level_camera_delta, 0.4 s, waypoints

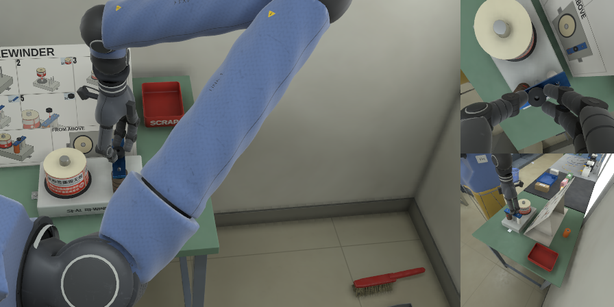R -192 1054 1031, 0 100 -1, 37 1 93, 22, tips 0 -26 177, 15 19 178, -15 18 178. Camera 1203, 5 71 70, 100 -7 0

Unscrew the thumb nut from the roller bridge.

R500497500501561499513t500495500i500508500m500509500
